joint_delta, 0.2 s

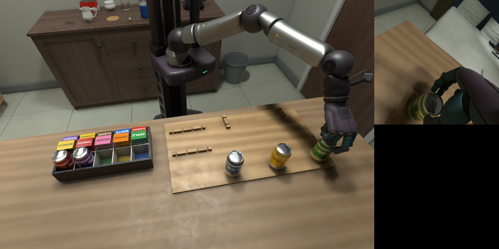R joints -37 66 -63 46 42 54 22, 779 157 99, 0 1 -100, 94 -34 0, 45, tips 15 13 124, 24 73 126, 6 73 125, -10 40 65, -21 39 59. Torso joints 560. Base. Camera 905 -419 623, -59 31 -74, 49 87 -3

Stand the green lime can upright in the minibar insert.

R505487497486493521502484t502526495i499490497m499489496r500500497l501500497
